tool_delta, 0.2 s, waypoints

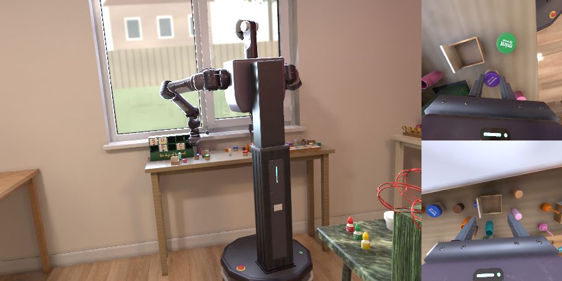R 303 408 2179, 0 100 -1, 100 0 4, 71. L -130 446 2022, 0 100 0, -21 0 -98, 35. Base. Camera 481, -1 17 98, 100 7 0

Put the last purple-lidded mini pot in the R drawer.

R503501500500501499500 L500500500500501499496 B500500500
